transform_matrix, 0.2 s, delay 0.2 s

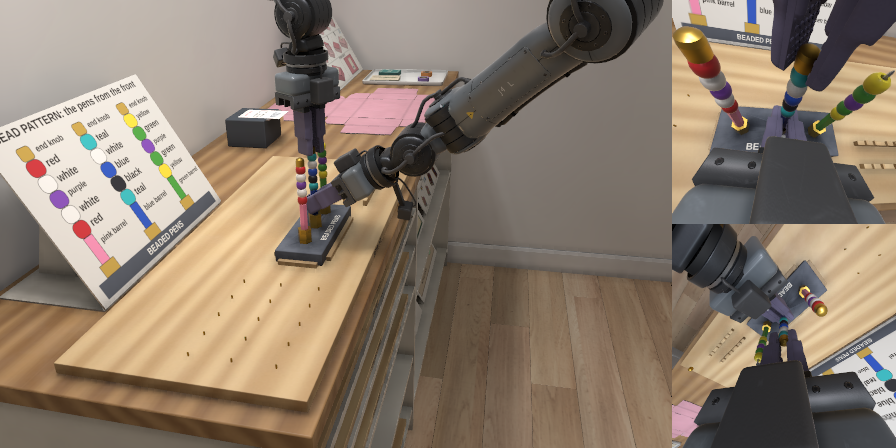R 325 -15 186, 0 0 -100, 60 80 0, 13. L 324 -15 86, 84 -13 -53, -15 -99 0, 10. Base. Camera 65 935 502, 21 -88 -42, -98 -21 -4
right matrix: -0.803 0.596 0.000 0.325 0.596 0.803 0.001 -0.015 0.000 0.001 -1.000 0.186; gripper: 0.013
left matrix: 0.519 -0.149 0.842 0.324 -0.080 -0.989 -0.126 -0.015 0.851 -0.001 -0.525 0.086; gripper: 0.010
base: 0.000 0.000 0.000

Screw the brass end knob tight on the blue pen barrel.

right matrix: -0.076 0.997 0.001 0.325 0.997 0.076 0.000 -0.015 0.000 0.001 -1.000 0.186; gripper: 0.008
left matrix: 0.522 -0.148 0.840 0.324 -0.079 -0.989 -0.125 -0.015 0.850 -0.001 -0.528 0.086; gripper: 0.000
